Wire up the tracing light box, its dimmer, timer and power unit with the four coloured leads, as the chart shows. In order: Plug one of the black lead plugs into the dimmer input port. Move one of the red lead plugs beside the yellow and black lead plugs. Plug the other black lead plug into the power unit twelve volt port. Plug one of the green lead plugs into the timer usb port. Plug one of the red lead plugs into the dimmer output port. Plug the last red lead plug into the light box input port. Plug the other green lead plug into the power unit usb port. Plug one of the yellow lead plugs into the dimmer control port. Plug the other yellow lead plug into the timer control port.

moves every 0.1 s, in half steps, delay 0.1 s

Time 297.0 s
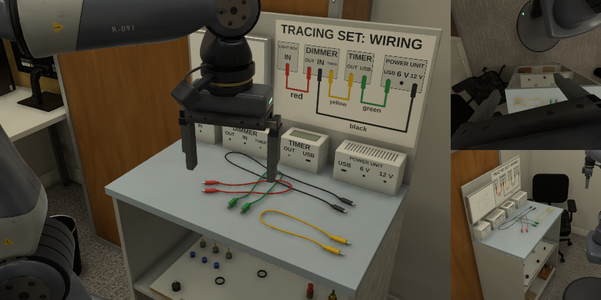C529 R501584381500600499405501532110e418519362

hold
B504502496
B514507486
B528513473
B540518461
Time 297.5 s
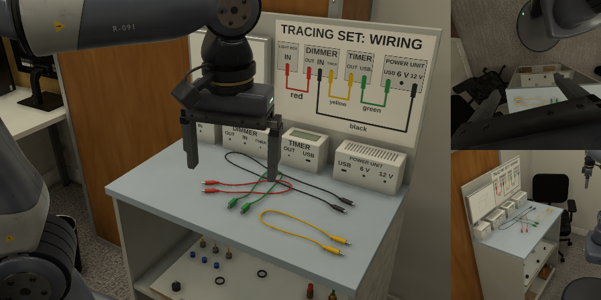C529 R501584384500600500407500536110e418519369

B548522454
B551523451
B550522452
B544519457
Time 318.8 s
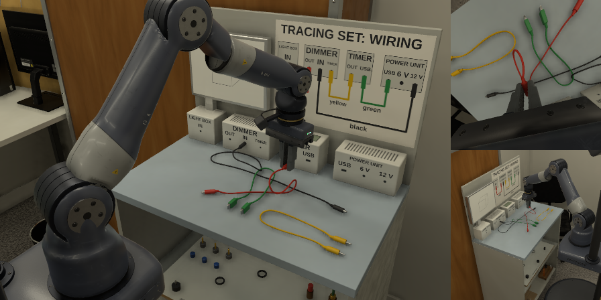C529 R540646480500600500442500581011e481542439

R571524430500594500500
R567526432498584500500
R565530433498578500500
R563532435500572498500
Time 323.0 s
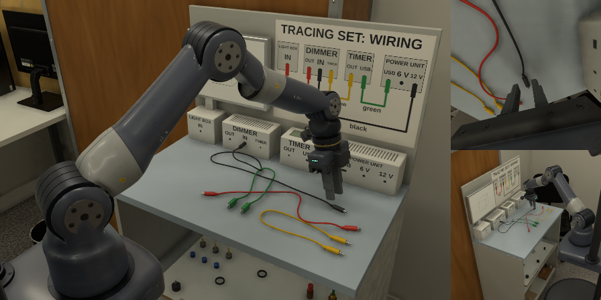C529 R565662471518597481570501571026e494558444

R507534491
R503522494
R502508496
R500502496
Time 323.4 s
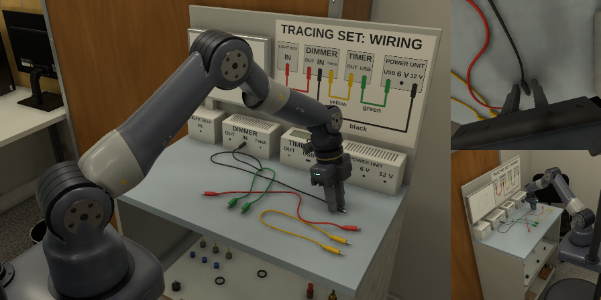C529 R566667470519596481570500571026e496561444

R498502498
R498502498500500500474
hold
hold
hold
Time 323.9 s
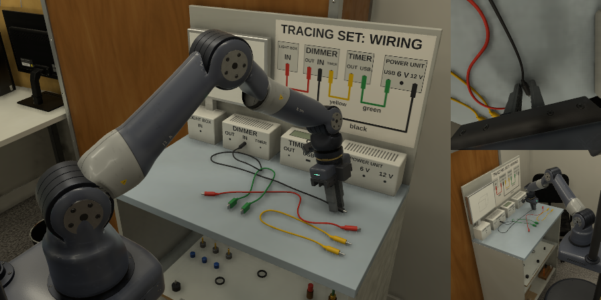C529 R566667470519596481570500571011e496561444

hold
hold
R500478498
R500454498500498500500
R508436501500484500500
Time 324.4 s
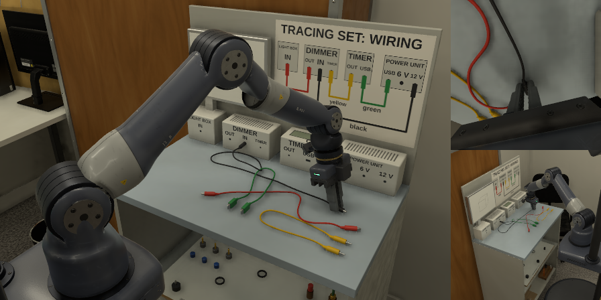C529 R566664470519596481570500571011e495558443

R518436502500462500500
R535454504500436500500
R545476507502416500500
R551490507502406500500
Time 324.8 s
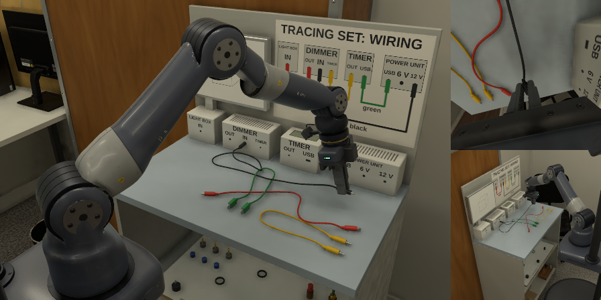C529 R572653471524596489540501592011e494555439

R551496507500402498500
R549502507500402498500
R547504509500404498500
R545506507502404500500
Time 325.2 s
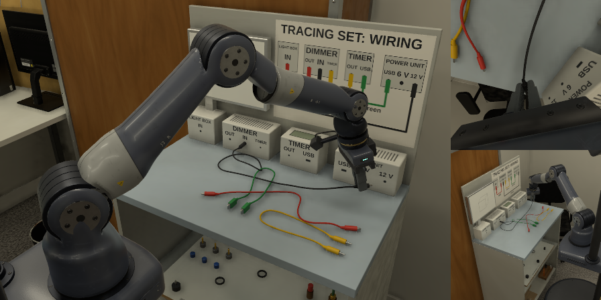C529 R583653472525597507470501595011e500559435

R541508506502408500500
R533506505502426498500
R523504504500448498500
R508500499500474498500
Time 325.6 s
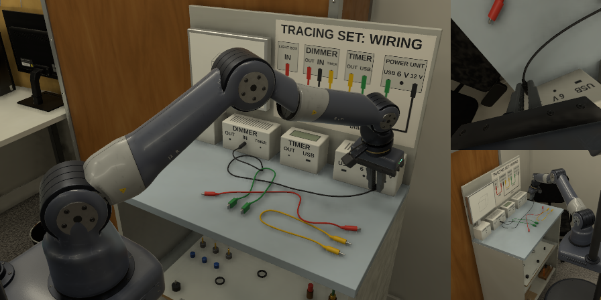C529 R591655474516596521421500561011e508570433

R500500498
hold
R498498500500500500500
hold
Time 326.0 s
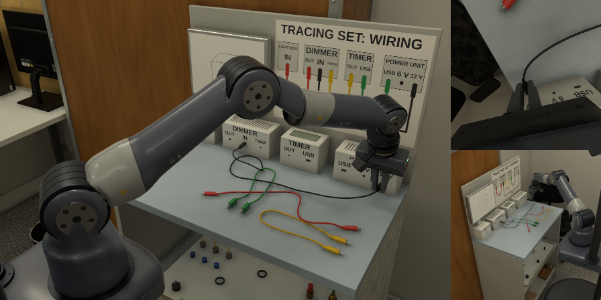C529 R592655474515596522417500555011e508570433

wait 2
R500500500
R507510511
R515520525500498500500
R515518529
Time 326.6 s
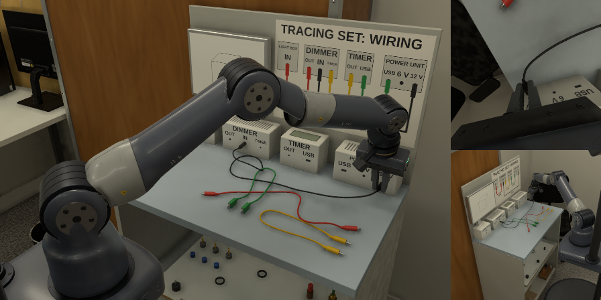C529 R593657476515596522416500555011e510575434

R515506523
R512498517
R510498517
R512500519
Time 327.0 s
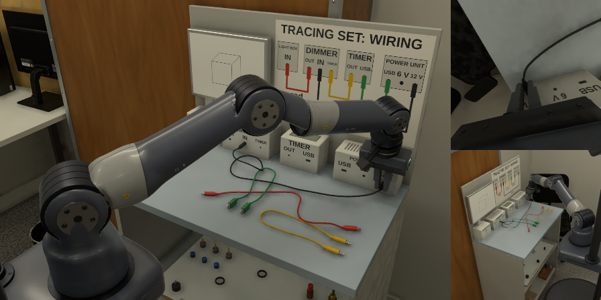C529 R596659480514597522416500554011e512583437

R512500521
hold
R507500511
hold
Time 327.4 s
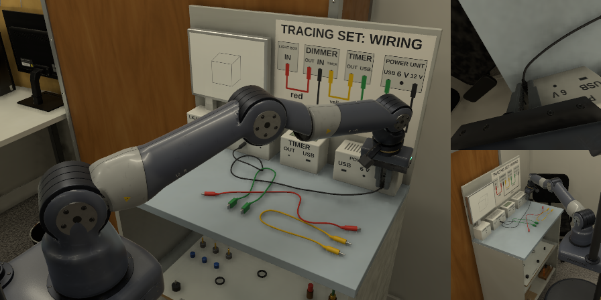C529 R597659481514597521416500554011e512587438

hold
R505500508
R502500504
R498500500
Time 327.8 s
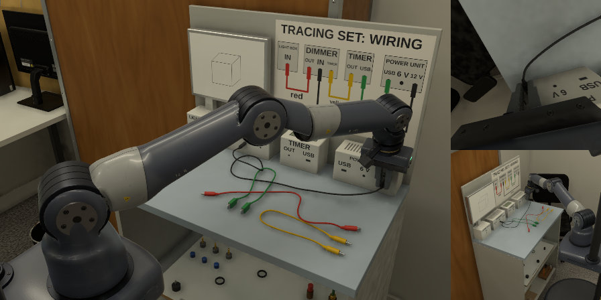C529 R597659481514597521416500554011e512585437

R496500496
hold
hold
R496498498498500500515
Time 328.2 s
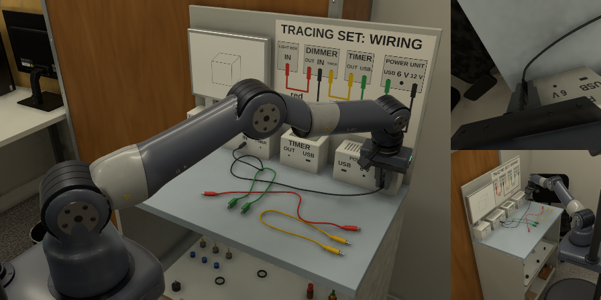C529 R597659481515596522416501555011e512583437

hold
hold
R498498498
R498494496
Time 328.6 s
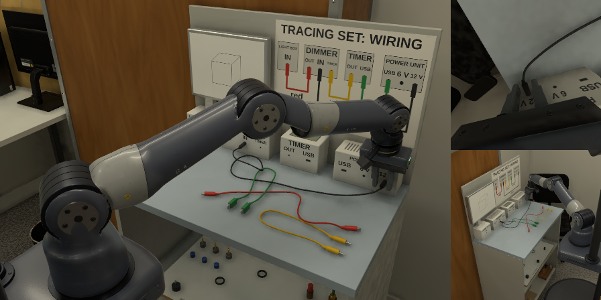C529 R597659481515597521416501555026e511583437

R493472493500504500500
R483450488500512500500
R462452482496538498500
R440466480492566499493
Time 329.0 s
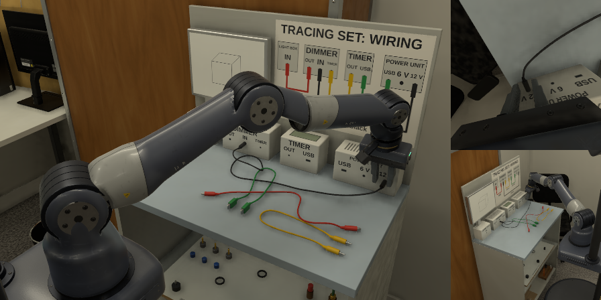C529 R595653479517597520421501561026e507571436

R423476480488586499500
R415484477486596502500
R409488476487602505500
R409490478487602507500
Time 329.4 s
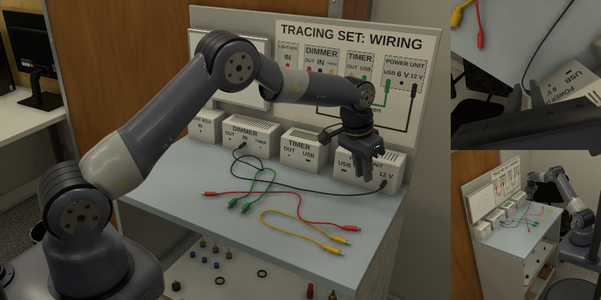C529 R578648475523597498474508596019e495556440

R407494478487604511500
R405496480489602513500
R402500483494604515500
R402502484496602515500
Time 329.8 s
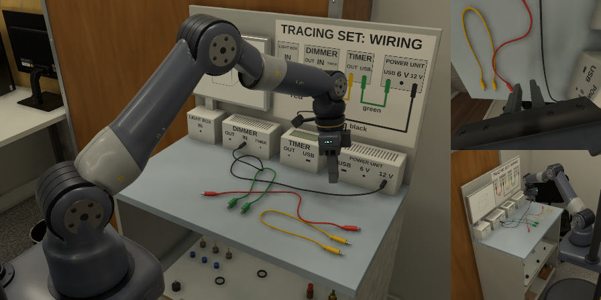C529 R558647471506598479547516587019e490552442

R402506486498604516500
R402508490502604516500
R403512494504604516500
R405514496508604515500
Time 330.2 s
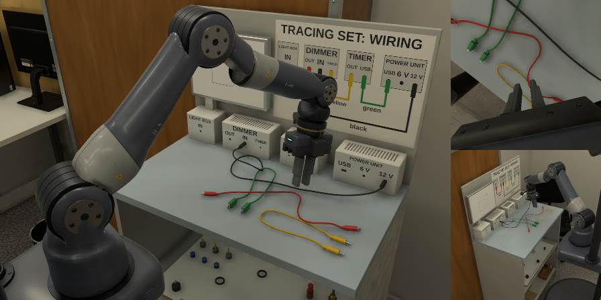C529 R537649469481597484592523530019e486546439

R409514496509604513500
R415512497511600511500
R433510497509580507500
R455508497506556503500
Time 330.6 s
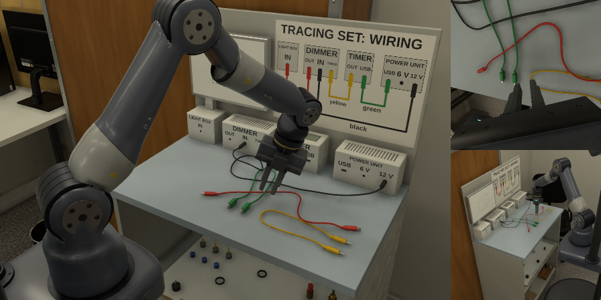C529 R518652468471595511587531462019e480538431

R476504499504532502500
R490500499502512502500
hold
hold
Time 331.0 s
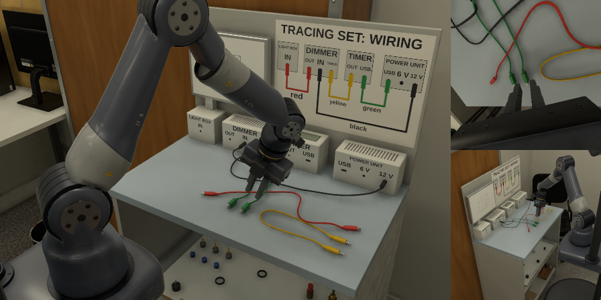C529 R513653468472594519577534446019e478536429

hold
hold
R498512500505500508500
R498524502512498515500
R496534504514498519500
